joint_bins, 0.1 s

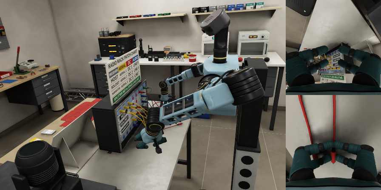R joints 49 56 -69 58 79 -68 -86, 478 -476 793, -3 0 -100, 7 100 0, 0, tips 19 -6 109, 19 7 109, -19 12 108, -19 -11 108. L joints 44 130 -66 134 -43 42 22, 316 363 1045, 34 -43 -84, 79 61 0, 21, tips 19 18 109, 19 -19 109, -19 -19 109, -19 19 109. Torso joints 762. Base. Camera 15 1094 1607, 36 -85 -38, -93 -36 -8

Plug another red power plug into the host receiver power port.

131 135 127 138 129 125 132 1 128 128 128 128 128 128 128 128 128 128 128 128 128 128 128 128 128 128 128 47 128 128 128 128 128 128 128 128 128 128 128 128 128 128 128 128
